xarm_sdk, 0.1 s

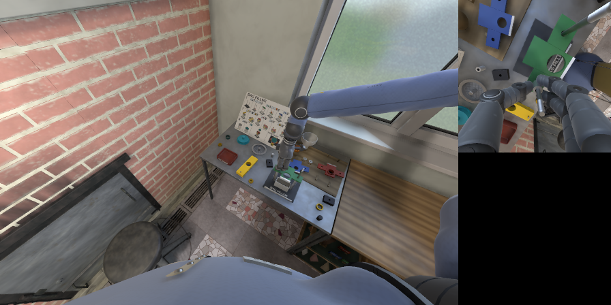R 651 -265 953, -3 0 -100, -99 13 3, 4, tips 0 -13 176, 15 12 178, -15 13 177. Base. Head 2 50. Camera 134 -5 1670, 64 3 -77, 4 -100 0
arm.set_servo_cartesian([651.3, -265.1, 952.6, 178.0, -0.1, -97.6])
arm.set_gripper_position(20)
arm.move_thumb(0.0, -13.2, 176.1)
arm.move_index(15.2, 12.4, 177.6)
arm.move_middle(-15.2, 13.3, 177.3)
base.move(0.0, 0.0, 0.0)
head.move(2.0, 50.0)

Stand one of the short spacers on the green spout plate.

arm.set_servo_cartesian([651.4, -265.1, 947.1, 178.2, 0.0, -97.6])
arm.set_gripper_position(0)
arm.move_thumb(0.0, -5.0, 172.8)
arm.move_index(15.2, 5.6, 175.0)
arm.move_middle(-15.2, 6.5, 174.6)
